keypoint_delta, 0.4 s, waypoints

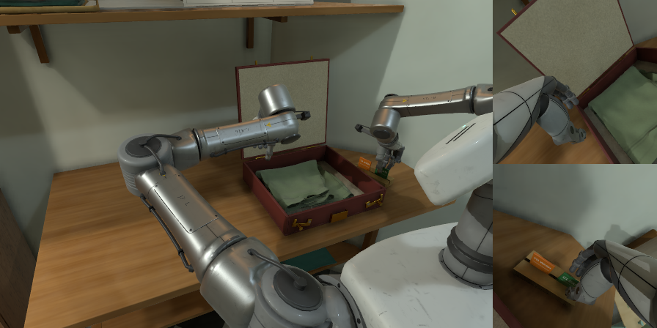R 508 594 965, 0 100 0, 79 0 62, 30, tips 15 27 134, 25 74 135, 6 74 135, -11 43 72. L 68 466 855, -1 100 5, 21 5 -98, 53, tips 13 -16 134, 25 -86 136, 7 -85 136, -12 -86 131. Base. Camera 659, 1 52 86, 100 -1 0

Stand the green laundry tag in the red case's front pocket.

R500500500514501511487501490t502507500i500491500m501491500r500500500 L500500500501500496499500504t500500500i500500500m500500500r500500500
